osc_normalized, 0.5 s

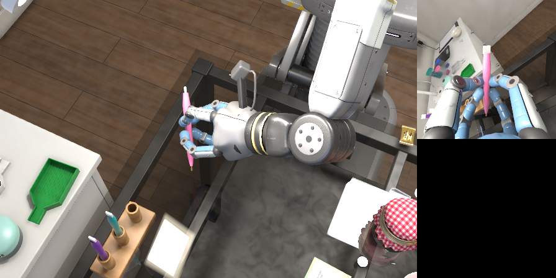R 494 -140 151, 0 -85 -53, -6 53 -85, 14, tips 0 -14 122, 14 0 121, 0 14 121, -14 0 121. Camera 815 63 838, -41 -22 -89, -44 90 -2

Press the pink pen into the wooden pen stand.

[0.299, -0.072, 0.048, -0.366, 0.214, 0.400, 1.00, 0.000, 0.000, 0.000, 0.005, -0.006, 0.004, 0.000, 0.000, 0.000, 0.005, -0.006, -0.005]
